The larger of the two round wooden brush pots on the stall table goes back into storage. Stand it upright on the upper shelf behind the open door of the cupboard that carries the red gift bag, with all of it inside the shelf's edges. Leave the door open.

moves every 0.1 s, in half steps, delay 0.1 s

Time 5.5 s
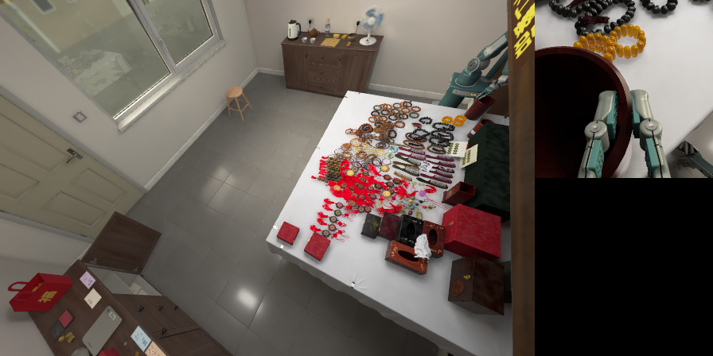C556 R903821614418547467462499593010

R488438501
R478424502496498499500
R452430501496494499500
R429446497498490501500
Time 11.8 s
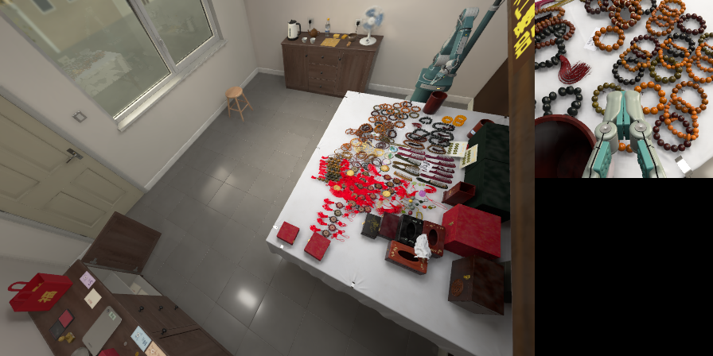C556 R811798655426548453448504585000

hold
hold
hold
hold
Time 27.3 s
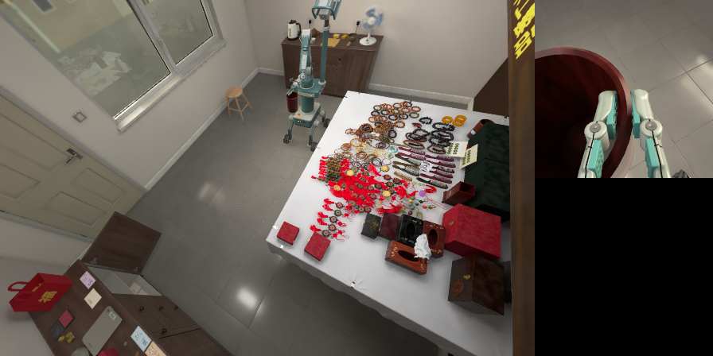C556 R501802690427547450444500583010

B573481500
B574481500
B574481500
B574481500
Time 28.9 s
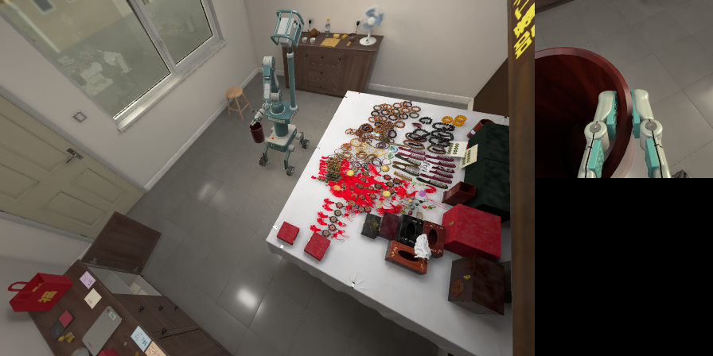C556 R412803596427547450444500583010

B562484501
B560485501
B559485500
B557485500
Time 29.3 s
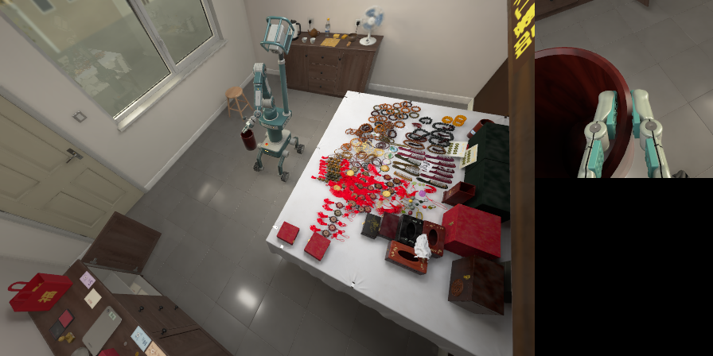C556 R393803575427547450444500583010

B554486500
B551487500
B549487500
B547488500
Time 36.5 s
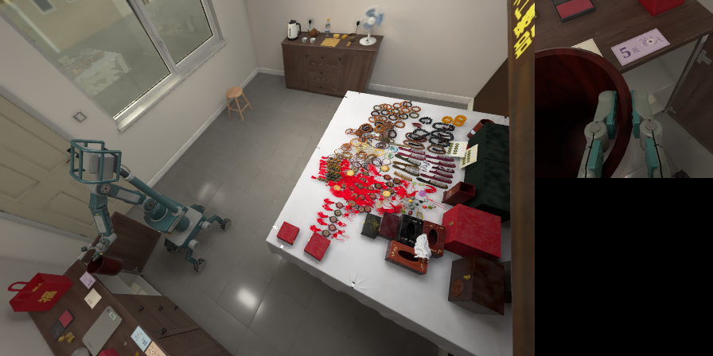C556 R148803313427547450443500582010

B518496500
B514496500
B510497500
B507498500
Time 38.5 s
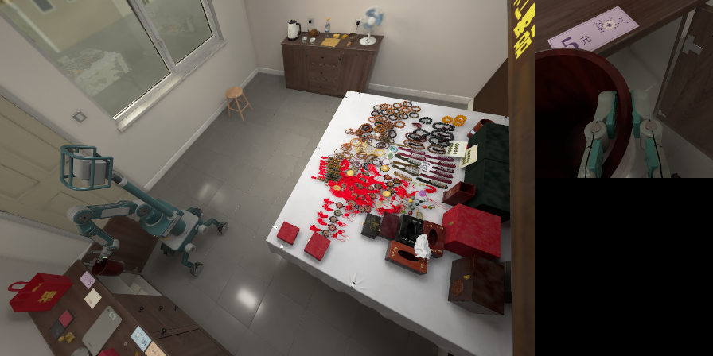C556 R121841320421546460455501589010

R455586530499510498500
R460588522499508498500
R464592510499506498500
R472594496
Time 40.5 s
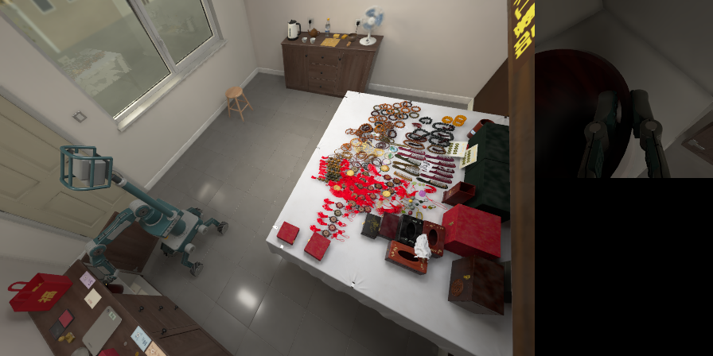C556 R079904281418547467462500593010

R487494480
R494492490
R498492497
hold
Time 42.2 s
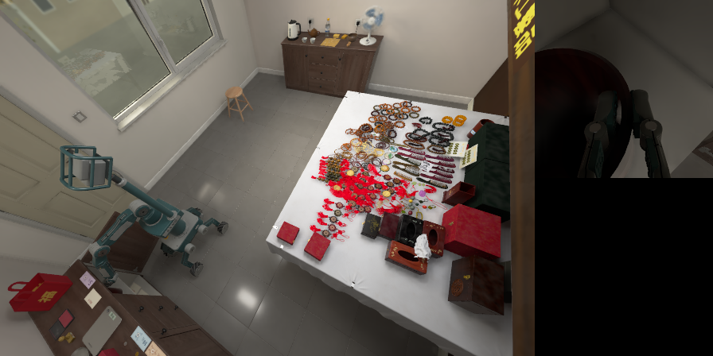C556 R076909277418546466462501593010

R501494502500500500500
hold
hold
hold
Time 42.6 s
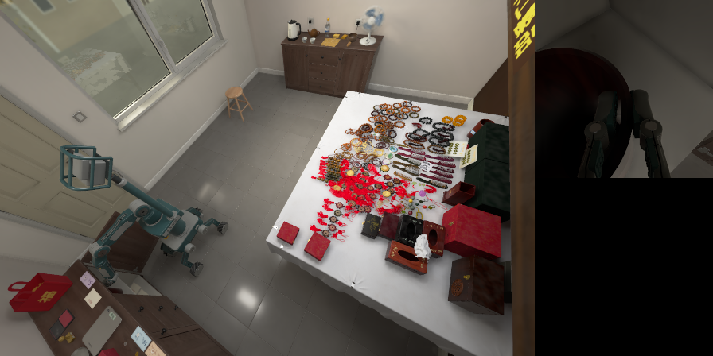C556 R076909277418546466462501593010

hold
hold
R501498502
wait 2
R498500501502500499540
R498500501502500499540
R501500502500500500540
R501496502500500500540
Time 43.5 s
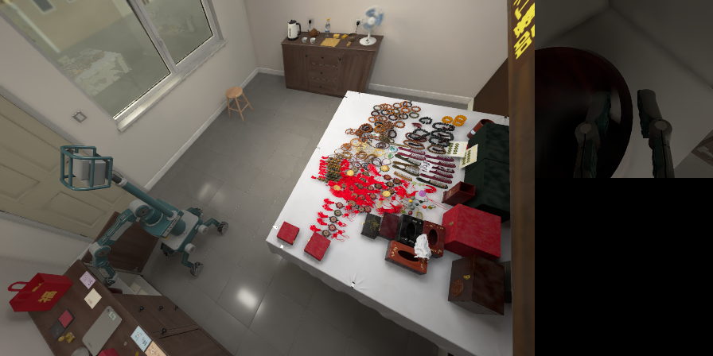C556 R076909277418547467462500593037

R501496502500500500533
hold
R504496502
R513484506
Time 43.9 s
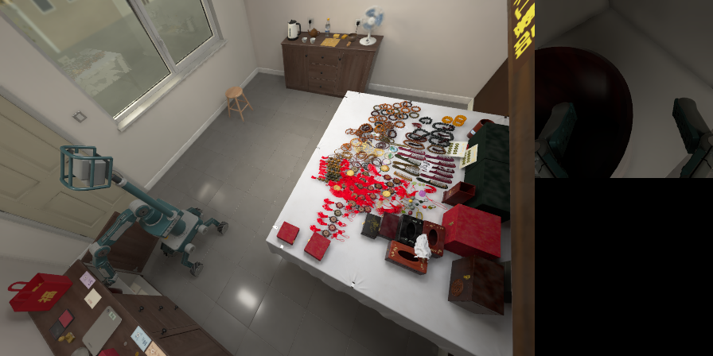C556 R076909277418547467462500593070

R525470513
R539468530
R553472547
R560480564
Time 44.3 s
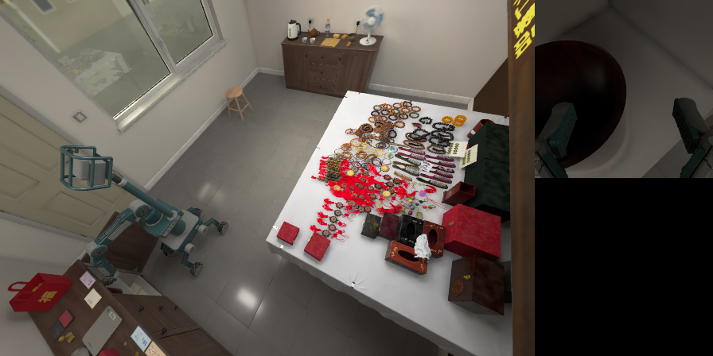C556 R085903283418547466462500593070

R564488573
R561488575
R551488572
R543488563
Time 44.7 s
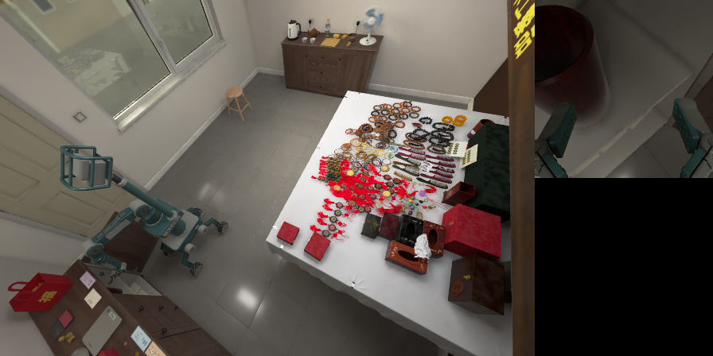C556 R097901298418547466462500593070

R538490554
R530490545
R523492537
R514494522
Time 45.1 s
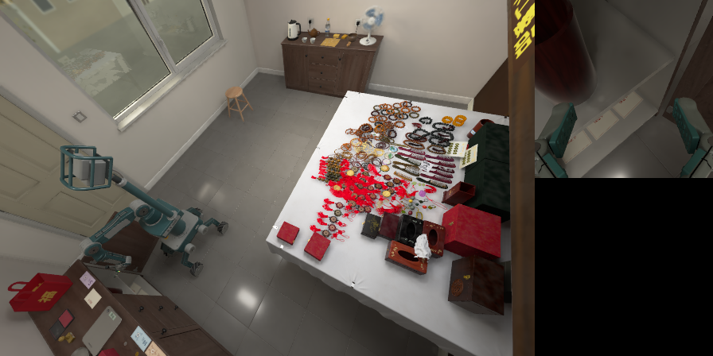C556 R104899308418547467462500593070

hold
hold
hold
hold
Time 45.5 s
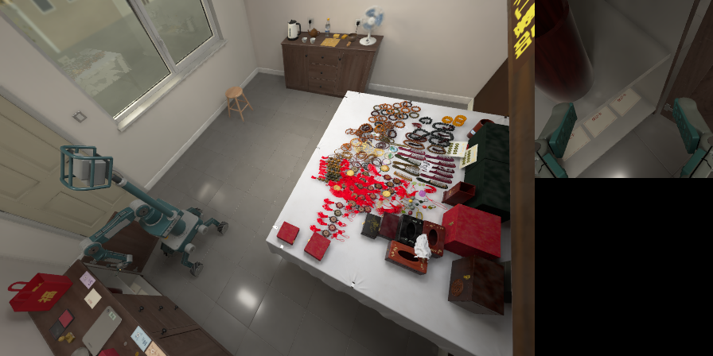C556 R105899309418547467462500593070

hold
hold
hold
hold
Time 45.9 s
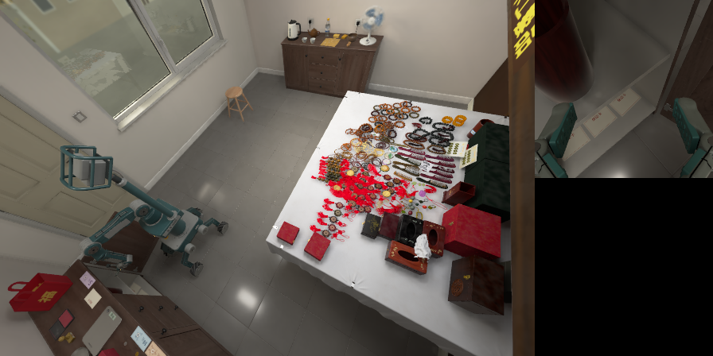C556 R105899309418547467462500593070

hold
hold
hold
hold
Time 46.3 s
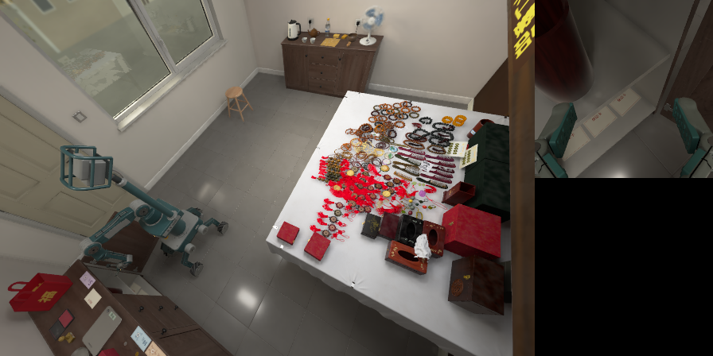C556 R105899309418547467462500593070

done
